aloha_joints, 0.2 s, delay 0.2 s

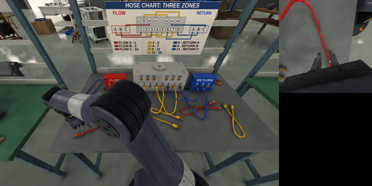R joints -61 41 66 -9 83 133, 329 419 66, 7 -21 -98, -94 -35 1, 26. Torso joints 405. Base. Head 0 44. Camera 23 155 585, 72 0 -69, 0 -100 0
[-1.072, 0.708, 1.143, -0.164, 1.443, 2.321, 0.23, 0.405, 0.000, 0.000, 0.000, -0.002, 0.762]

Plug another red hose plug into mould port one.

[-1.071, 0.738, 1.203, -0.178, 1.339, 2.250, 0.19, 0.405, 0.000, 0.000, 0.000, -0.004, 0.763]
